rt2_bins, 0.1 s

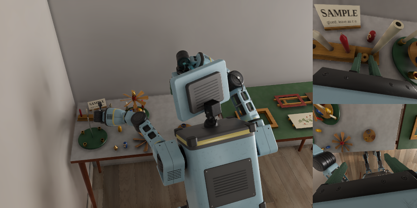R 429 50 396, 0 0 -100, 0 -100 0, 110. L 746 478 27, 67 -26 -69, -36 -93 0, 21. Base. Camera -839 541 1462, 73 -19 -65, -28 -96 -3

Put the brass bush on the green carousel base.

0 128 128 128 128 128 128 0 127 128 135 128 128 128 208 128 128 128
